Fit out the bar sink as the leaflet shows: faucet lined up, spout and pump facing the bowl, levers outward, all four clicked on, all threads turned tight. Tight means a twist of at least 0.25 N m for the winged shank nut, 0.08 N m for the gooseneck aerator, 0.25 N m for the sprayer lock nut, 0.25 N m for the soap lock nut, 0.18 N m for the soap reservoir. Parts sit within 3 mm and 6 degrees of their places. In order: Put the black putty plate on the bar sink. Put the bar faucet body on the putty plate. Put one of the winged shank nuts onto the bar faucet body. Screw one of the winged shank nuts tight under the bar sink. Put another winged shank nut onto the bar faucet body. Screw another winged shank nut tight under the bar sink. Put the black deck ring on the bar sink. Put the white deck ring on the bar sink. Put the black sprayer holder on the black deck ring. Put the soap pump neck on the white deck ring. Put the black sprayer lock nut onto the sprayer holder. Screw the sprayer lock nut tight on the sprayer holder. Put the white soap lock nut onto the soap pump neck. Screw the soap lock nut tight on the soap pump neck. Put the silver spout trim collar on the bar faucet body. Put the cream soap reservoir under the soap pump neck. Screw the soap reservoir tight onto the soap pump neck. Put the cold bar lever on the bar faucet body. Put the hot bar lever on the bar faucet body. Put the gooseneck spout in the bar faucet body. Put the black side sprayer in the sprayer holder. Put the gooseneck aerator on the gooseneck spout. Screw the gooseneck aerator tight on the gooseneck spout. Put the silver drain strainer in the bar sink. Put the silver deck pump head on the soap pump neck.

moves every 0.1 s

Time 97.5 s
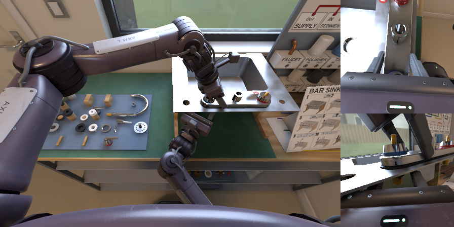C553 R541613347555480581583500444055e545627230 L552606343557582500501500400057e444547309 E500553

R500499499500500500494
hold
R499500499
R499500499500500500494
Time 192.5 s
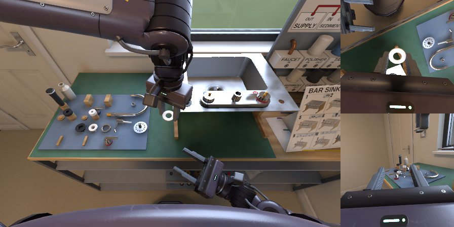C553 R508617291413480546547500588057e622588220 L502594317499600499412500548037e432506292 E500553

L528485503
L519489501
L509494500
hold
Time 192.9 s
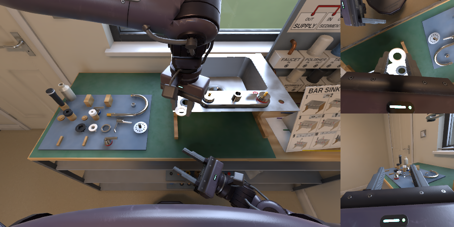C553 R508617291413480546547500588057e622588220 L510590318500600499412500548037e440505292 E500553

L498499499
hold
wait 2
L498500499
hold
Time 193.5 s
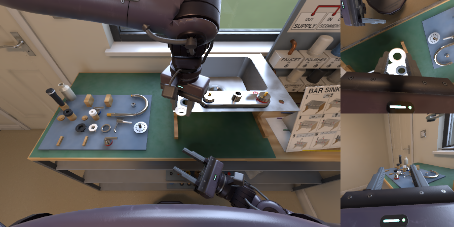C553 R508617291413480546547500588057e622588220 L510590318500600499412500548037e440505292 E500553

hold
L498500499
hold
hold
B500498500
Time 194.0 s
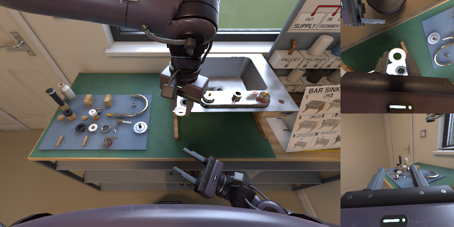C553 R508617291413480546547500588057e622588220 L510590318500600499412501548037e440505293 E500553

B501493500
B502485500
B504477500
B505470501
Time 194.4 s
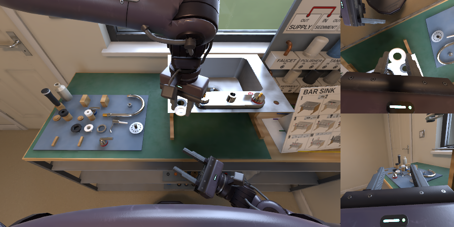C553 R509617291413481546547500588057e622588220 L510590318500600499412501548037e440505293 E500553

B505463501
B506457500
B507452500
B508448501
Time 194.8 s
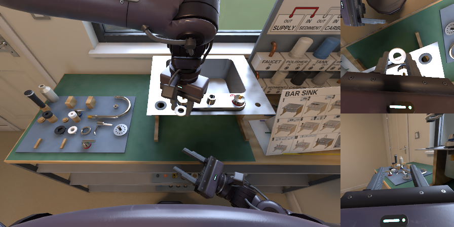C553 R508617291413481546547500588057e620588219 L510590318500600499412501548037e438505292 E500553

B508445501
B508443501
B509441500
B509441500
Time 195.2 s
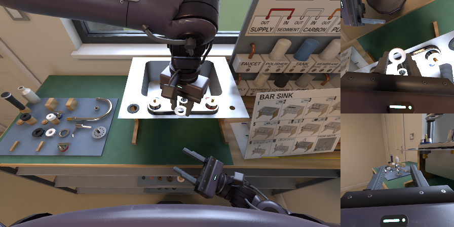C553 R508617291413480546547500588057e619588219 L510590318500600499412501548037e437505292 E500553

B508442501
B508444501
B508447501
B507452500
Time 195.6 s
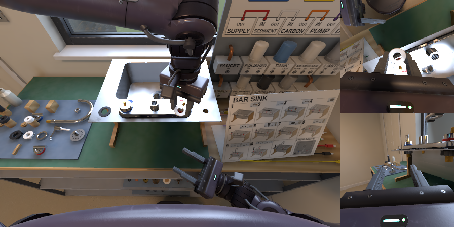C553 R508617291413480546547500588057e619588219 L509590318500600499412500548037e437505292 E500553

B506457500
B506462501
B505468501
B504476500
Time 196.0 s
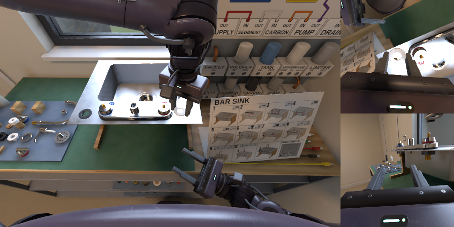C553 R507617291413480546547500588057e620588219 L509590318500600499412500548037e437505292 E500553

B503483500
B501491500
hold
hold
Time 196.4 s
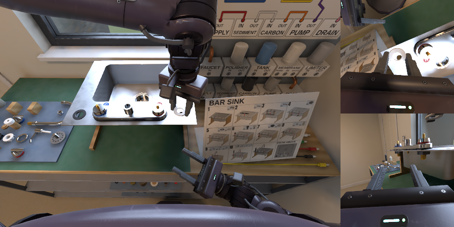C553 R507617291413481546547500588057e622588220 L509590318500600499412500548037e439505292 E500553

hold
hold
hold
hold
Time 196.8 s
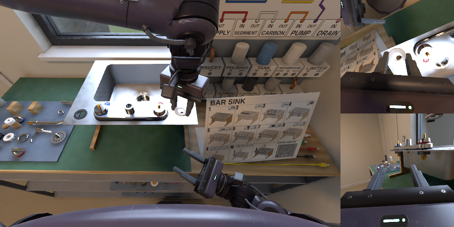C553 R508617291413480546547500588057e622588220 L510591318500600499412500548037e440505292 E500553

hold
hold
L500504504
L502511511
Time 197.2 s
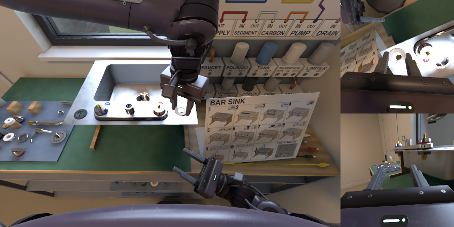C553 R508617291413481546547500588057e622588220 L510591319500600499412501548037e441505293 E500553

L504517518
L505521521
L504522517501501500500
L502521511
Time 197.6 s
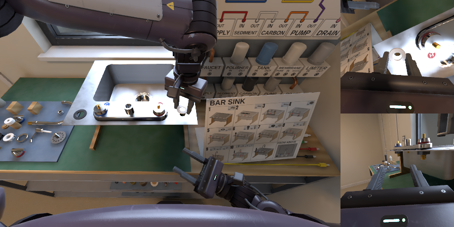C553 R508617291413480546547500588057e622588219 L512602328499600499413500549037e446510296 E500553

L500515505501500499500
L499509501
L498505499
hold
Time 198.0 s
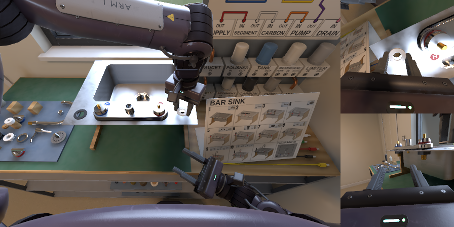C553 R508617291413481546547500588057e622588220 L512605329500600499413500549037e447513299 E500553

hold
hold
L501502499
L502505499
L501506499
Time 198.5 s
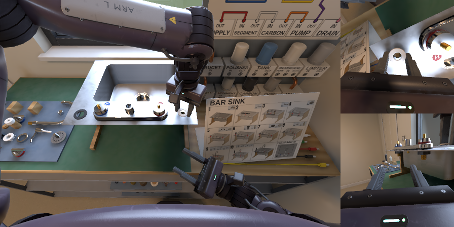C553 R508617291413481546547500588057e622588220 L513607329500600499413500549037e447514299 E500553

L500505499
L499503498
hold
L499499499500500500500
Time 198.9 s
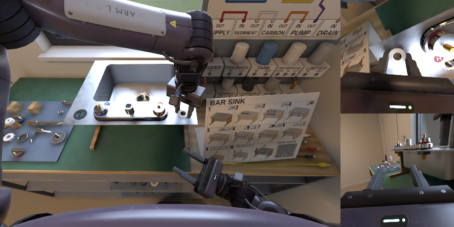C553 R508617291413481546547500588057e622588220 L513608329500600499413501549037e447515300 E500553

hold
hold
L498499499500500500513
hold
hold
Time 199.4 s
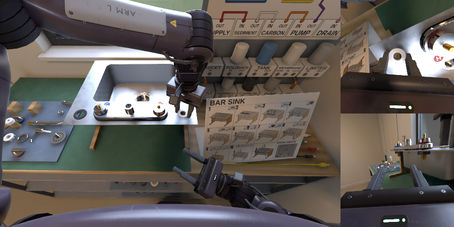C553 R508617291413480546547500588057e622588220 L513608329500600499413500549041e448515299 E500553

hold
hold
L499493499
L499486499
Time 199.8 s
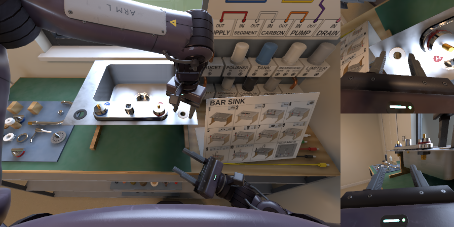C553 R508617291413480546547500588057e622588219 L513607329500600499413500549050e447514299 E500553

L499479498
L499476498
L499478499
L500484499
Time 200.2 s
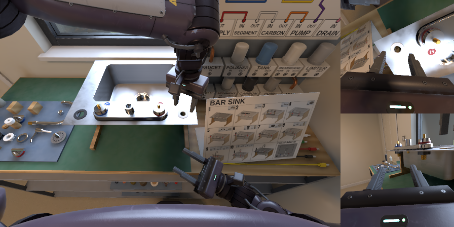C553 R508617291413480546547500588057e622588220 L513598329500600499413500549050e447510297 E500553

L499492499
hold
L499499499
hold
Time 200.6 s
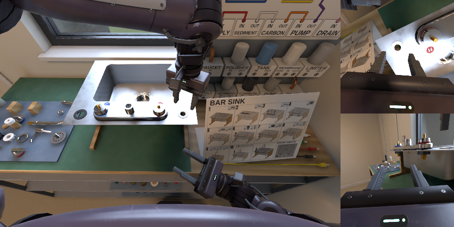C553 R508617291413481546547500588057e622588220 L513596329500600499413500549050e447509296 E500553

L497499499500500500503
L490496500
L480493501
L468489503e477491492
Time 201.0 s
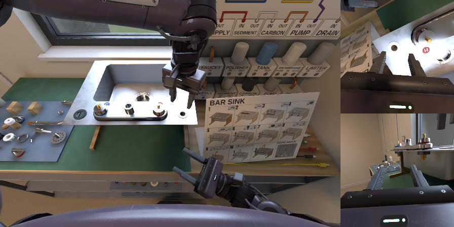C553 R508617291413480546547500588057e622588220 L509594329500600499413500549050e443508295 E500553

L459485505
L453483505
L450483505
L449482506e472485478
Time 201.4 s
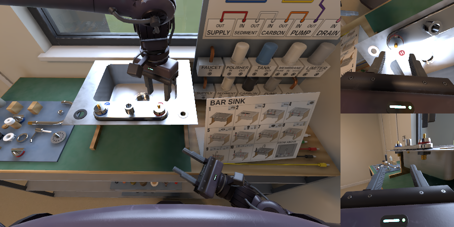C553 R508617291413481546547500588057e622588220 L492588332500600499413501549053e428504289 E500553

L449483506e476485476
L449486506e476492480
L449490506
L447494507
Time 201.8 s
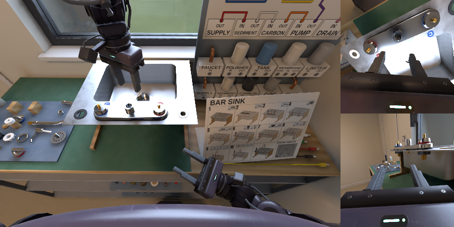C553 R508617291413480546547500588057e622588220 L470582335500600499413501549053e417499279 E500553

L446497507
L447499506
L447499506
L447499506
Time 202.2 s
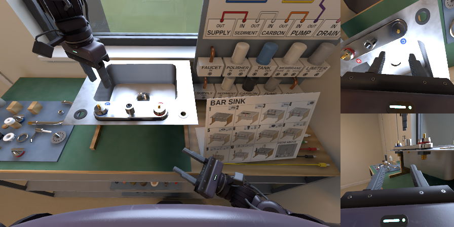C553 R508617291413481546547500588057e623588220 L444581339501600499413501549053e407501273 E500553

L447500506
L448502507
L450505506501500501500
L454513505
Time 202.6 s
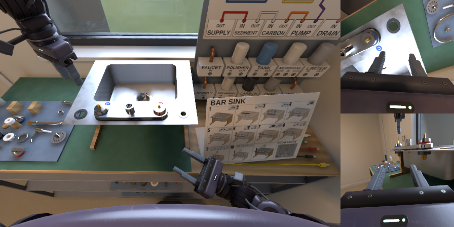C553 R508617291413481546547500588057e623588220 L420582342500600499413501549053e401504270 E500553

L459522505
L463532505
L466539504
L469541503
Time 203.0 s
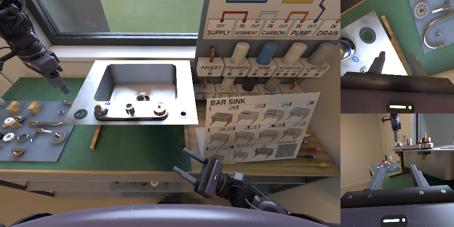C553 R508617291413481546547500588057e623588220 L403596344500600499413500549053e393513271 E500553

L469541503
L469541503e488529508
L469541503e488534509
L469542504501501500500e490536509
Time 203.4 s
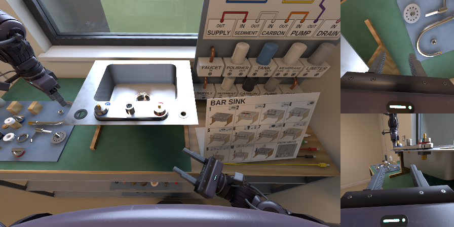C553 R508617291413481546547500588057e623588220 L389615346500600499413500549053e388527274 E500553

L469542504e493535509
L471539503e497530510
L474535502e501525511
L480526502e503520510
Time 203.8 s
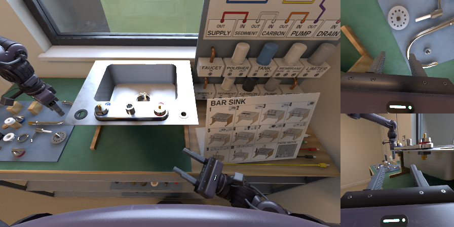C553 R508617291413481546547500588057e623588220 L376633348500600499413501550053e386540278 E500553

L487517501e503515508
L494508500e502509505
hold
hold
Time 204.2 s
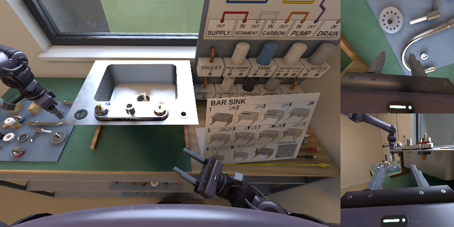C553 R508617291413481546547500588057e623588219 L372638349500600500413500550053e386544279 E500553

hold
hold
L501499499
B500502500
B500508500
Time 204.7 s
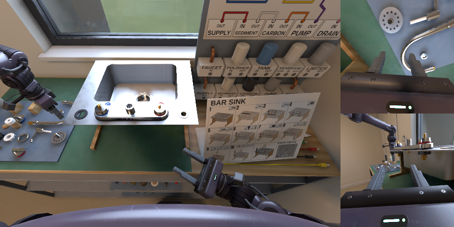C553 R508617291413481546547500588057e623588219 L372638349500600500413500550053e386544279 E500553

B500516500
B500525500
B500533500
B500540500
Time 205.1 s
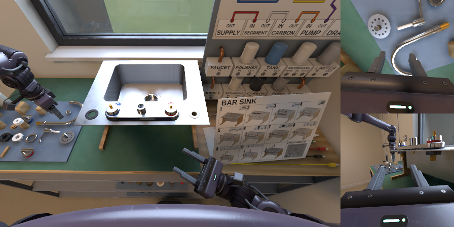C553 R508617291413481546547500588057e624588220 L372638349500600500413500550053e387544279 E500553

B500546500
B500551500
R500500499 B499555500
B499558500
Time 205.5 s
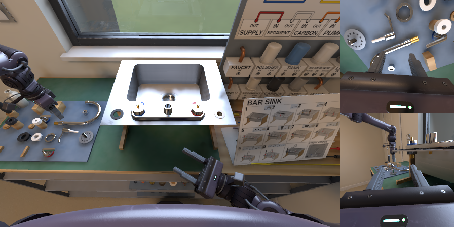C553 R508617291413481546547500588057e626588219 L372638349500600500413500550053e389544279 E500553

B500560500
B500560500
B500560500
B500558500
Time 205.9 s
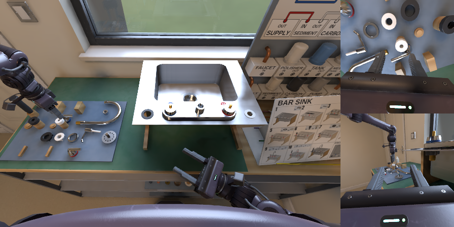C553 R509617291413481546547500588057e627588220 L372638349500600500413500550053e390544279 E500553

B500555500
B500551500
B500546500
B499539501
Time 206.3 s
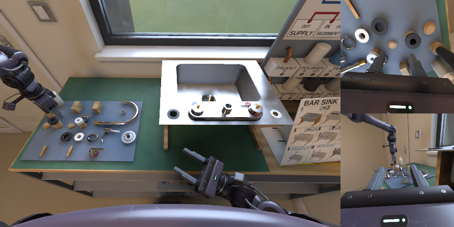C553 R509617291413481546547500588057e626588220 L373638349500600500413500550053e389544279 E500553

B499532501
B500525500
B500517499
B500508500
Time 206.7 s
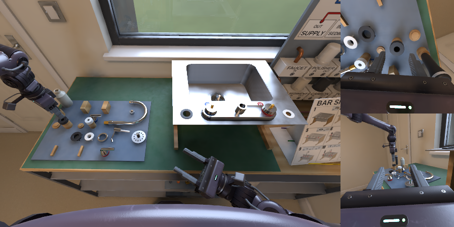C553 R509617291413481546547500588057e625588220 L373638349500600500413500550053e388544279 E500553

hold
hold
hold
hold
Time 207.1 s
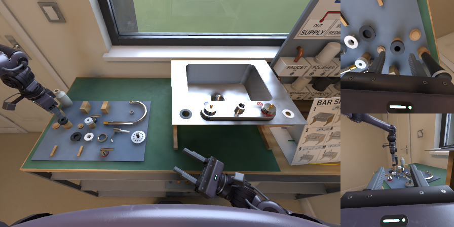C553 R508617291413481546547500588057e623588220 L372638349500600500413500550053e385544279 E500553

hold
hold
hold
hold
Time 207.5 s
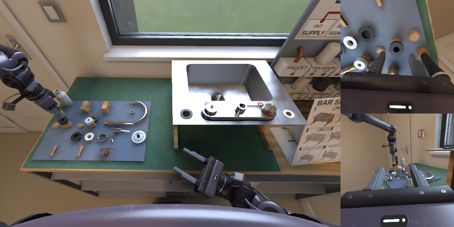C553 R509617291413481546547500588057e623588220 L372638349500600500413500550053e386544279 E500553

L502502498
L502506498
L501510498
L501513499
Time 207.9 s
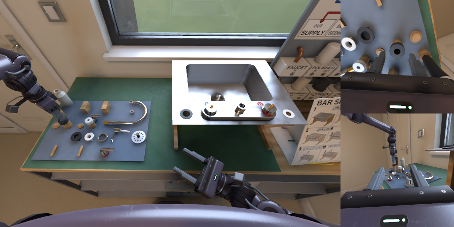C553 R509617291413481546547500588057e623588220 L372641348500600500413500550053e386545280 E500553

L502515499e502512504
L502516498e501513503
L500514498
L500510499
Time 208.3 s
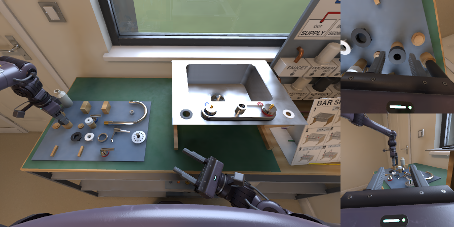C553 R509617291413481546547500588057e623588220 L372649348500600500413500550053e386550281 E500553

L502506499
L501503499
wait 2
L501499499500500500460
L501499499500500500460
L501499499500500500460
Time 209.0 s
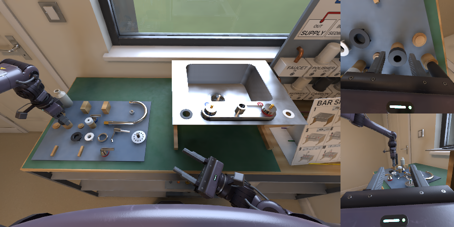C553 R509617291413481546547500588057e623588220 L373651348500600500413500550053e387551281 E500553

hold
hold
L501498498500500501461
hold
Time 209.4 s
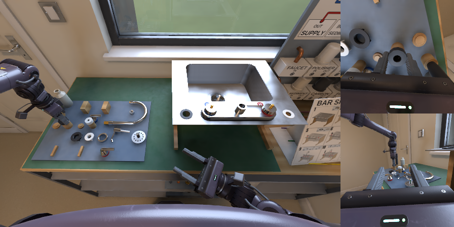C553 R509617291413481546547500588057e623588219 L373651348500600500413500550038e387551281 E500553

hold
L501499499
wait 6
L502498499
hold
hold
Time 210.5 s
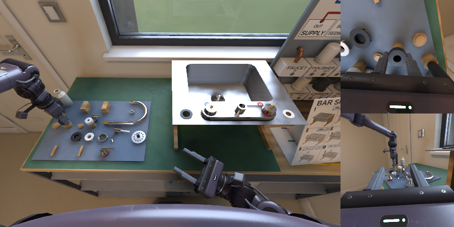C553 R509617291413481546547500588057e623588219 L373650348499600500413500550038e387551281 E500553

hold
L501493498
L501487498
L502481499
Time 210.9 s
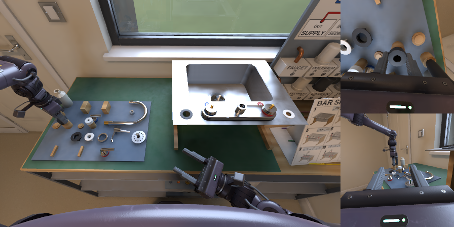C553 R509617291413481546547500588057e623588219 L373647348499600500413500550038e386550280 E500553

L502475499
L505472498
L510472497
L520474496
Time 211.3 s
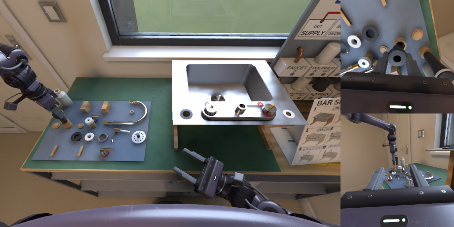C553 R509617291413481546547500588057e623588219 L376635348499600500413499550038e385545277 E500553

L530477495
L540481494
L547483493
L550483493e502491500
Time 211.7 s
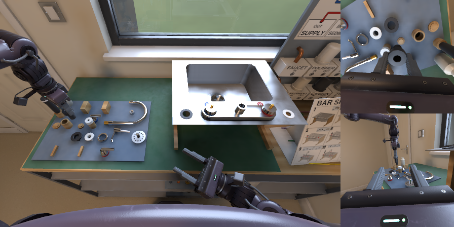C553 R509617291413481546547500588057e623588220 L394627346499600500413499550038e383542275 E500553

L549484492e506487505
L549484492e508485507
L549484492e511482509
L550483492e513483511
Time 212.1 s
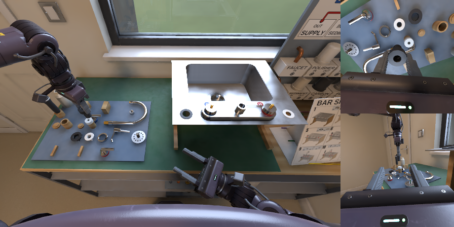C553 R508617291413481546547500588057e623588220 L416620343499600500413499550038e386535277 E500553

L549483492e515483512
L549484492e517482513
L549484493e521480514
L549484493e523480514
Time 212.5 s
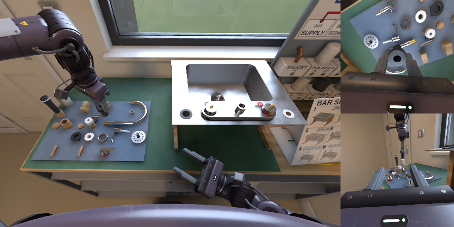C553 R508617291413481546547500588057e623588220 L438613340499600500413499550038e393527282 E500553

L548484492e523484514
L548484492e526482513
L549484492e530480513
L549483492e530484513
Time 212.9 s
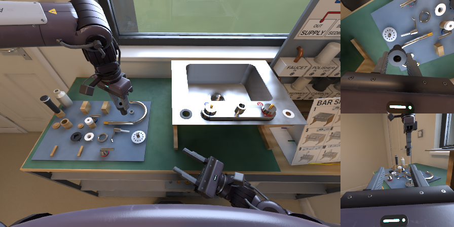C553 R508617291413481546547500588057e623588220 L457607337499600500413499550038e405518288 E500553

L548483492e532484511
L548484493500499499500e536482508
L548484493
L548483492500500500500
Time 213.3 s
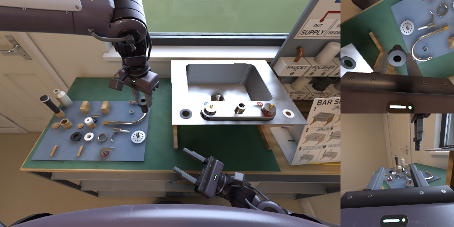C553 R508617291413480546547500588057e622588220 L481599334499600500413499549038e419511292 E500553

L548484492e539488506
L548485492e542485501
L547484492e541489500
L545485493e538495501
